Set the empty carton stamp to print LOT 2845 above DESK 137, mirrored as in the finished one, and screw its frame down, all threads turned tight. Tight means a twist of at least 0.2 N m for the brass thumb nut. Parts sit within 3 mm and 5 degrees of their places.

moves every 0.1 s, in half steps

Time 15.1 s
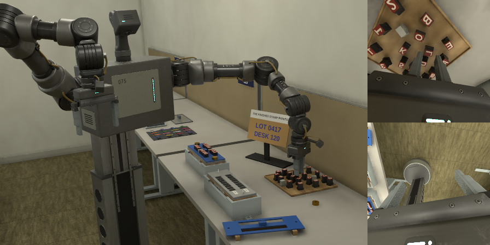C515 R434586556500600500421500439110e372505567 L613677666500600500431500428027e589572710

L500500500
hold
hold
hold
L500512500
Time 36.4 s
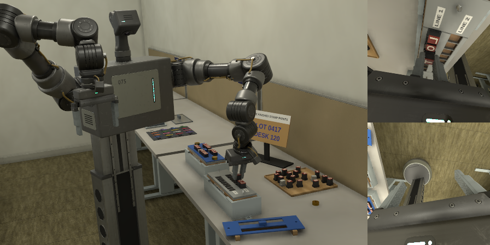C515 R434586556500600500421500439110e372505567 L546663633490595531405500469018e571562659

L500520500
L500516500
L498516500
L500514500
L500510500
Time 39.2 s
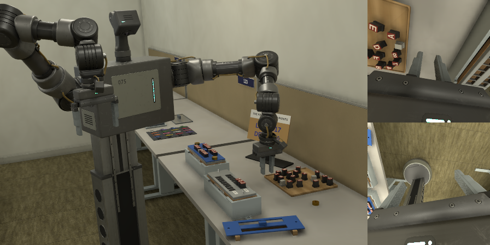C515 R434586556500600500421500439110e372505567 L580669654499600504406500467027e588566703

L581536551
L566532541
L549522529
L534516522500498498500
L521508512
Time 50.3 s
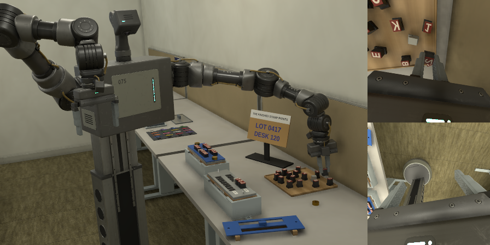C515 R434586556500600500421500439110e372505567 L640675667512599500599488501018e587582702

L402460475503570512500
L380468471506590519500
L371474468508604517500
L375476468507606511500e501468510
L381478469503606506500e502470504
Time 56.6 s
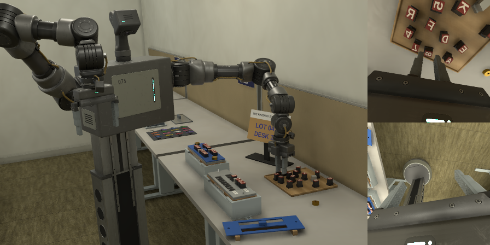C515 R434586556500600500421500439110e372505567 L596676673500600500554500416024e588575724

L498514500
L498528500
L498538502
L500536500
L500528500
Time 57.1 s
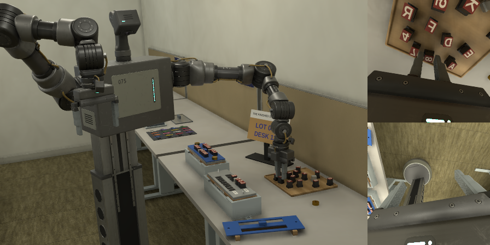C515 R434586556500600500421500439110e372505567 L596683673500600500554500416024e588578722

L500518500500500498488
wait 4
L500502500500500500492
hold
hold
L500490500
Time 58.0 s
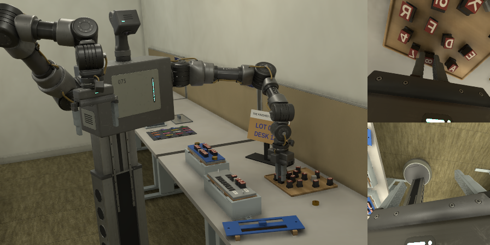C515 R433586556500600500421500439110e372505567 L596685673501600500554500416018e588579722

L500478502
L500460500
L494448497500504502500
L475440487500524502500
L448440476500548500500e503466492
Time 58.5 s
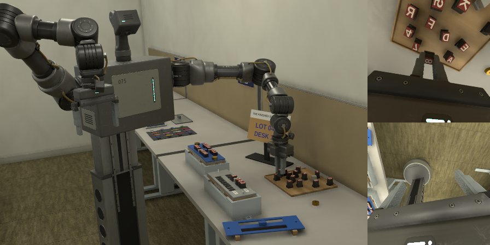C515 R434585556500600500421500439110e372505567 L595675672500600499550500413018e588575724

L421446463500574500500e505466472
L404452453502590500500
L400460453502600500500
L402462453500604500500
L406464456500604500500
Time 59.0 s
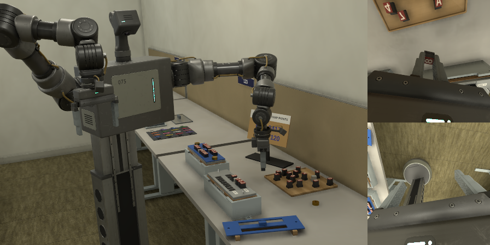C515 R433586556500600500421500439110e372505567 L573664662501600500478500403018e589568714

L406466456500602502500e494476423
L406470456500598502500e489476414
L404476455502592500500e486480406
L410486458500580500500e480486405
L420496461500564500500
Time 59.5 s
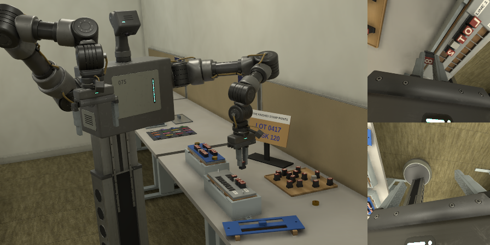C515 R434586556500600500421500439110e372506567 L551657651501600500414501449018e586564693

L441508471500544502500
L460516484500528502500
L481512492
L494506497500504500500
hold
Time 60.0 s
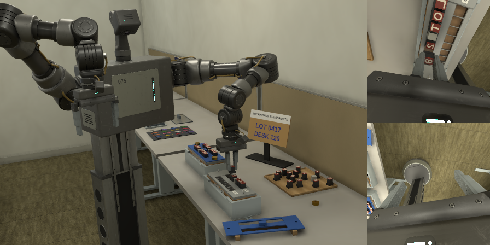C515 R434586556500600500421500439110e372505567 L541659646500600500405500470018e583565682

hold
hold
L500512500
L500524500
L500528502
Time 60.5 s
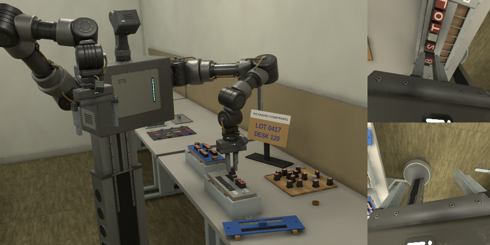C515 R433586556500600500421500439110e372505567 L541661646500600500405500470018e583567682

L500524500
L500520500
L498518500
L498516500
L500514500
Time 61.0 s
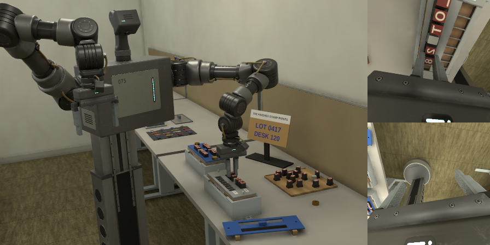C515 R433586556500600500421500439110e372505567 L541666646500600500405500469018e583571681

L502510500
hold
hold
L500500500500500500510
L500500502500500500509
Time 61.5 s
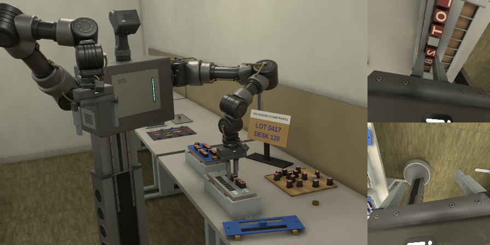C515 R433586556500600500421500439110e372505567 L542668646500600500405500469019e583572681

hold
hold
L500498500
L500492500
L498484500
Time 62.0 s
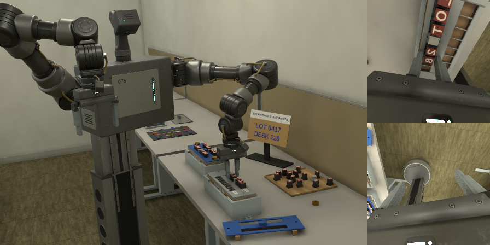C515 R434586556500600500421500439110e372505567 L542667646500600500405500469027e583572682

L498474500
L504466502500496500500
L521464514500474500500
L541470531500446500500
L562486545500420500500e521488581
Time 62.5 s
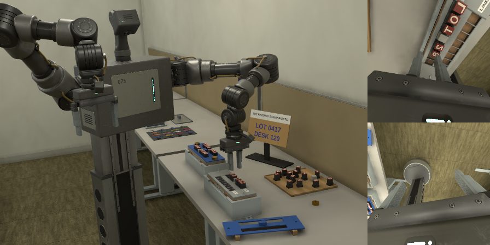C515 R433586556500600500421500439110e372505567 L546659650500600500414500448027e585566687

L571502552500404500500e521494589
L571512554500396500500
L567516550500394500500
L561520547500392500500
L558518542500392500500
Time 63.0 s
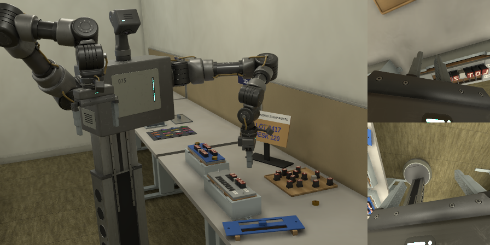C515 R434586556500600500421500439110e372505567 L563663662500600500486500401027e589568709

L556520544500392500500
L556522542500394500500e500510558
L558524542500392500500
L558522542500392500500
L558522544500394500500
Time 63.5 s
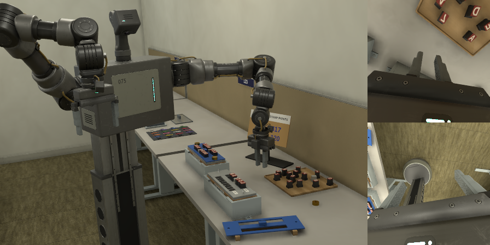C515 R434586556500600500421500439110e372505567 L577668673500600500570500428027e588571725

L559524547500394500500
L561524547500396500500
L561524547502402500500e492508541
L558524544502414500500e492506533
L552520538500428498500e495500524
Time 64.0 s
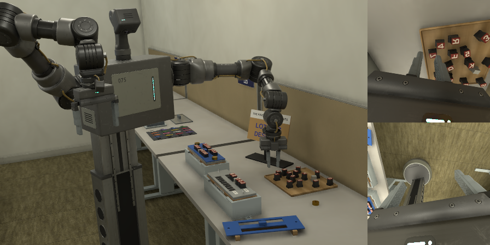C515 R434586556500600500421500439110e372505567 L591674684499600500600501502027e586574736

L541518533500448498500e496502520
L532510524500464500500e497506514
L517504512500482500500
L506502505
hold
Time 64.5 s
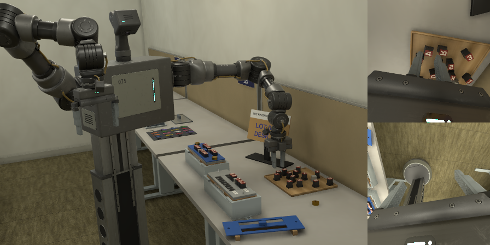C515 R434585556500600500421500439110e372505567 L597676688500600500597500524027e585575739

hold
L500500500
L500508500
L498522500
L498534500
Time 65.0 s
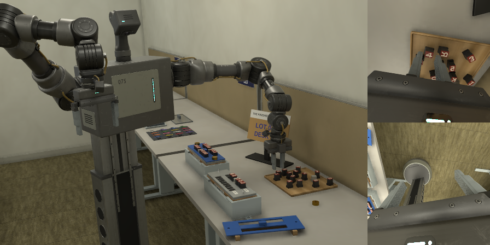C515 R433585556500600500421500439110e372505567 L596679688500600500597500524027e585576738

L498536500
L500530500
L500522500
L500512500500500500485
hold
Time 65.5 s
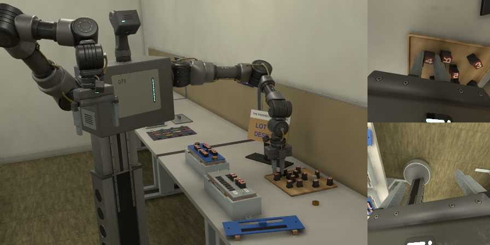C515 R434586556500600500421500439110e372505567 L596685688500600500597500524019e586579736

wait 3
L500500500500500500492
hold
hold
L500490500
L500478500
L500460500
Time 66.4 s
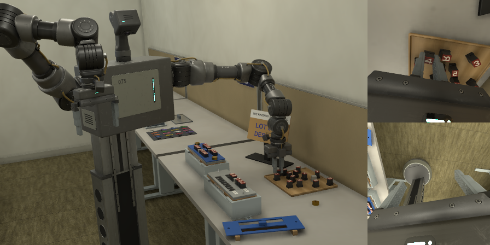C515 R434586556500600500421500439110e372505567 L596682688500600500597500524018e586578737

L496448498498504500500
L479444488500528500500
L460446476500558500500e502476496
L442454462500584500500e506478479
L432464456502596500500e510478463
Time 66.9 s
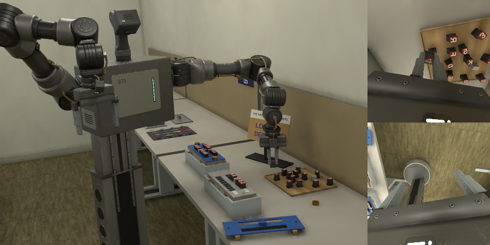C515 R434585556500600500421500439110e372505567 L588670683500600499598500483018e586573738

L431472454502604500500
L436476457500606500500
L438476459500606500500
L440478463500606500500
L440478463500606500500e506484446
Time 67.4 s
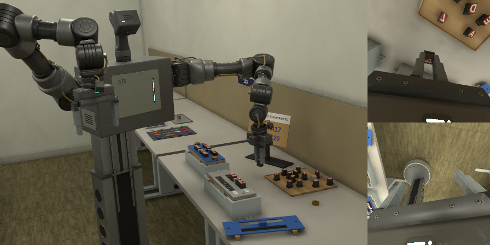C515 R434585556500600500421500439110e372505567 L573664673501600500548499412018e588570727

L442478462500608500500
L442478462500606500500
L442478462502606500500
L438480461502606500500
L436482459500604500500e496484423
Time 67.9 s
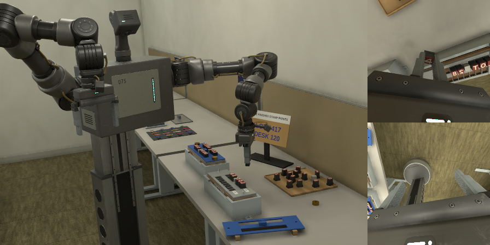C515 R434586556500600500421500439110e372505567 L558658663501600500460500408018e589567711

L432486458500604502500e489482414
L434490457500598502500e484468408
L436496459500586500500e482478409
L444502464500570500500e481488419
L455510473500552500500
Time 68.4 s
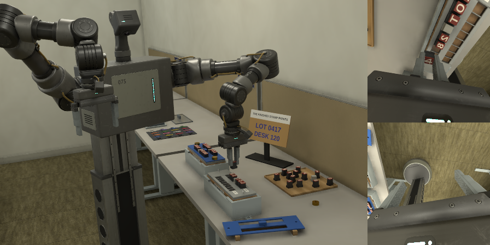C515 R433586556500600500421500439110e372505567 L543657653501600500409500458018e585562690

L470512479500536502500
L483512490500520502500
hold
L500500500
hold
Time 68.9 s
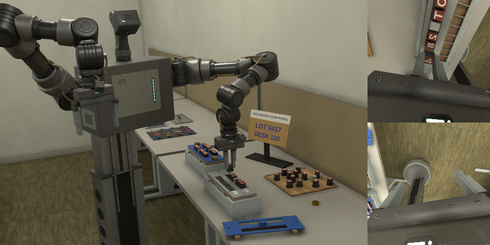C515 R434586556500600500421500439110e372505567 L540659651500600500405500470018e584564684

hold
L500512500
L500524500500498498500
L500530500
L500526500
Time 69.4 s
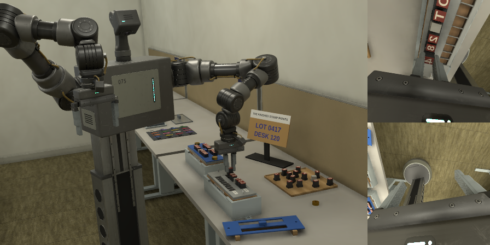C515 R434586556500600500421500439110e372505567 L540663651500600500405501469018e583566683

L500520500
L500518500
L500516500
L500514500
L500510500
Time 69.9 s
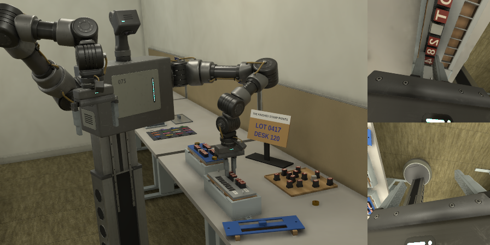C515 R433586556500600500421500439110e372505567 L540667651500600500405501469018e583570683

hold
hold
L500500500500500500510
L500500500500500500509
hold
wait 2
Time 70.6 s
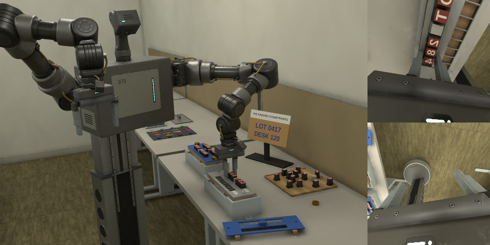C515 R434586556500600500421500439110e372505567 L540668651500600500405500469027e583571683

L500492502
L500484502
L500472500
L504466502500498500500
L525464511500486500500
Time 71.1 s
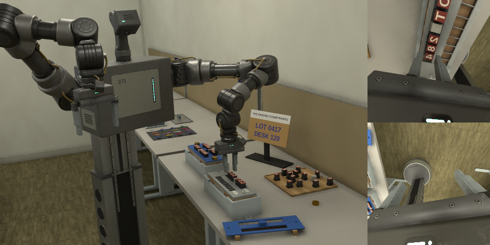C515 R433586556500600500421500439110e372505567 L541662651500600500405500468027e584567683

L550472523500472500500
L579488535500456500500e524486593
L598506547500442500500e522498609
L613520552500426500500e518510617
L621526557500412500500e511514618
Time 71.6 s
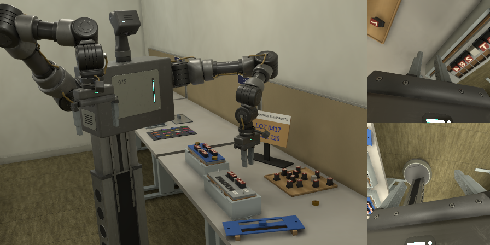C515 R434585556500600500421500439110e372506567 L562662661500600500430500429027e588565705

L625530558500404500500e504516607
L628534558500398500500
L626534558500400498500
L626534558500402498500
L623532556500410498500
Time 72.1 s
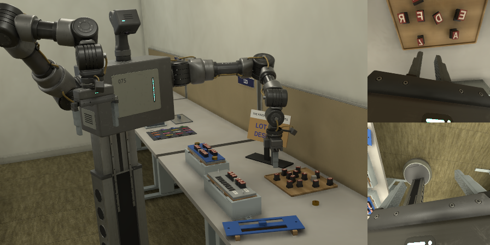C515 R434586556500600500421500439110e372505567 L593670676500600500506500400027e588570727

L615530553500420500500
L600526543498436498500
L582522537500452498500e500508500
L557516526500468498500
L540508516500480498500
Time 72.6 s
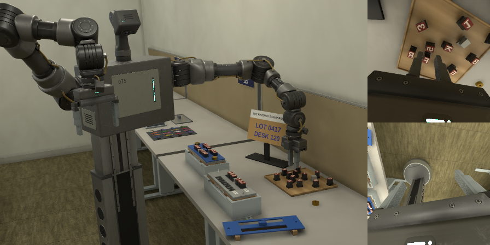C515 R434586556500600500421500439110e372505567 L614676685500600500549500413027e587573730

L519504508
L508502503
L500500500500500500500
hold
hold
L498514500
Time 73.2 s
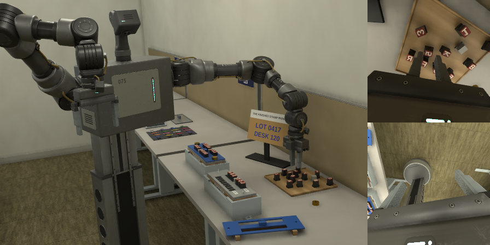C515 R434586556500600500421500439110e372505567 L615676686500600500551500414027e587574730

L498528500
L498538500
L500536500
L500528500
L500516500500500500485
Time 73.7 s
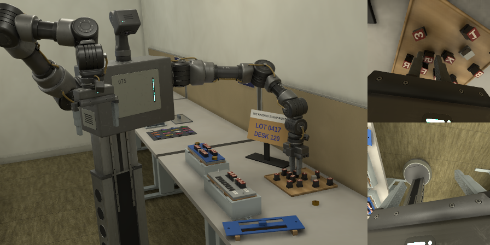C515 R434586556500600500421500439110e372505567 L615684686500600500551500414027e587578727

L500508500
L500502500
hold
hold
L500502500500500500492
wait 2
L500490500
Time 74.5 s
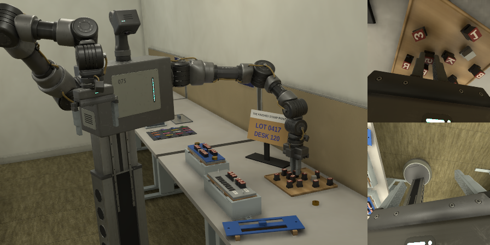C515 R433586556500600500421500439110e372505567 L615684686500600500551500414018e587578727

L500478500
L500460500
L494450499500502500500
L475444489500516500500
L446446478500532500500
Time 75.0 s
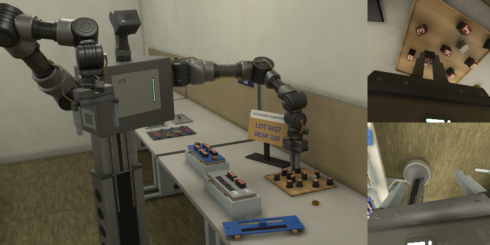C515 R434585556500600500421500439110e372505567 L614675686500600500548500412018e587574731

L413454466500554500500e501472512
L390462458500568500500e500472498
L376466452502582502500
L371466448500592502500
L373470450500596502500
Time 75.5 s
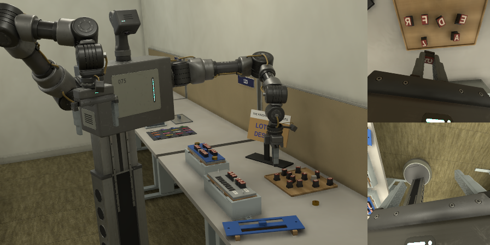C515 R433585556500600500421500439110e372505567 L588665675501600500492500400018e587568729

L373468450500598500500
L373468450502598500500e505478412
L373470450502594502500e503476400
L376474452502586502500e494478385
L388482456500574502500e488488388
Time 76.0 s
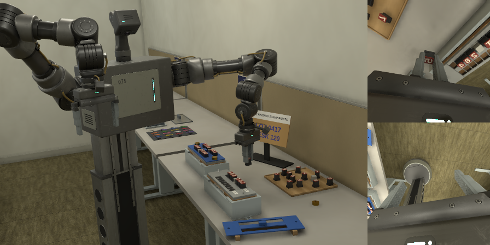C515 R434585556500600500421500439110e372505567 L557658663501600500422501437018e588563708

L402492461500558502500e484492392
L419502469500544502500e480504405
L440510477500530500500e482510424
L461514486500520500500e485516448
L481510492e493508473
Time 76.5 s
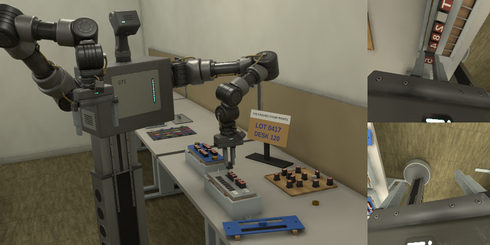C515 R433586556500600500421500439110e372506567 L539658656501600500405501468018e584564687

hold
hold
hold
hold
L500510500
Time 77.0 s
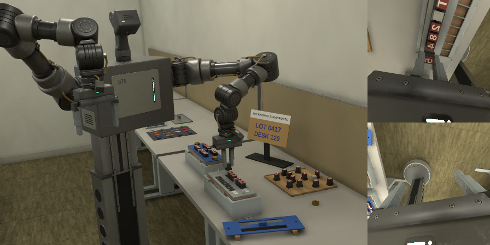C515 R434586556500600500421500439110e372505567 L539659656500600500405500469018e584564685

L498522500
L498528500
L500526500
L502520500
L500518500
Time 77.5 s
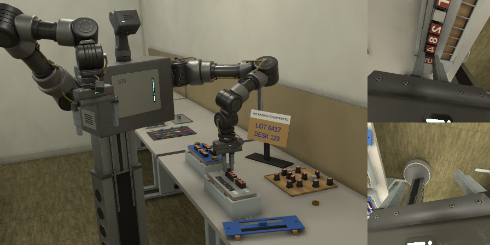C515 R434586556500600500421500439110e372505567 L539665656500600500405500469018e584569685

L500516500
L500516500
hold
L500504500
hold
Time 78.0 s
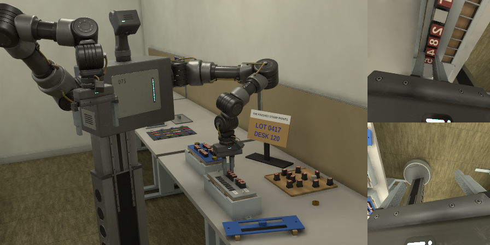C515 R433586556500600500421500439110e372505567 L539667656500600500405500469018e584571685

hold
L500500500500500500510
L500500500500500500509
hold
hold
L500496500
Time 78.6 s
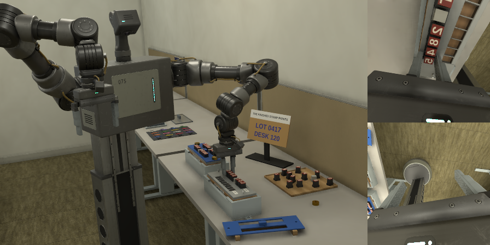C515 R434586556500600500421500439110e372505567 L539668656500600500405500469027e584571685

L500490500
L500478500
L500468500
L513464505500498500500
L539468510500494500500
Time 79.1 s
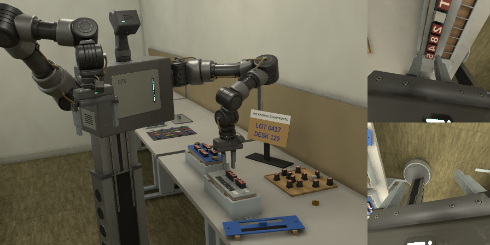C515 R433586556500600500421500439110e372505567 L540661656501600500405500469027e584567686

L572482518500490500500
L600500525500484500500e519492599
L619518531500480500500e518504611
L631530532500476500500e511510602
L639538533500474500500
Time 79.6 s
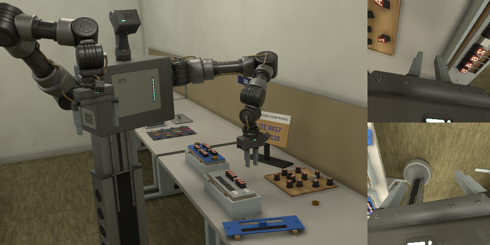C515 R434585556500600500421500439110e372505567 L567664663500600500411500454027e588566709

L637540531500472500500
L637540533500472500500
L631540532500474498500
L622536529500478498500
L602532523500484498500
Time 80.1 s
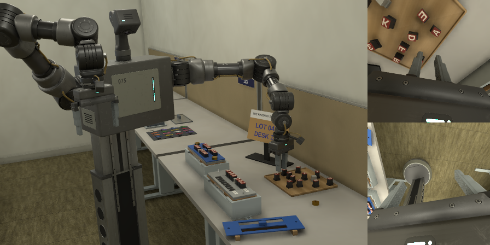C515 R434585556500600500421500439110e372505567 L598673671500600500423500436027e588571721

L579524517498488498500
L557516512500492498500
L533508508
L514504502
hold
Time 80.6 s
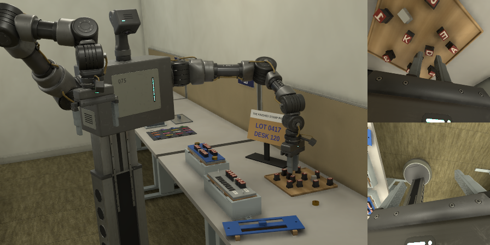C515 R434586556500600500421500439110e372505567 L609676673500600500426500433027e588573720

hold
hold
hold
L500514500
L500528500e502510486
L500538500500498500500
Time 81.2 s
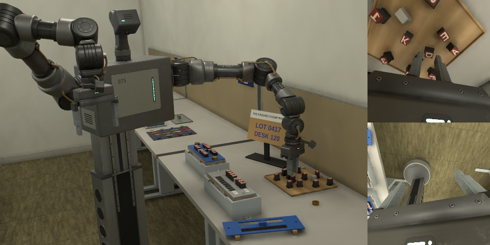C515 R433586556500600500421500439110e372505567 L609680673500600500426500433027e588574719

L500534498
L500528500
L500518500500500500485
hold
hold
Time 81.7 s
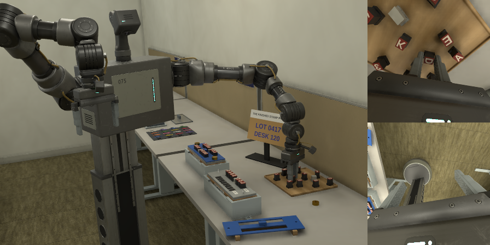C515 R434585556500600500421500439110e372505567 L609685673500600500426500432019e588577717

hold
hold
L500500500
L500500500500500500492
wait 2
L500488500
L500476500
L500460500
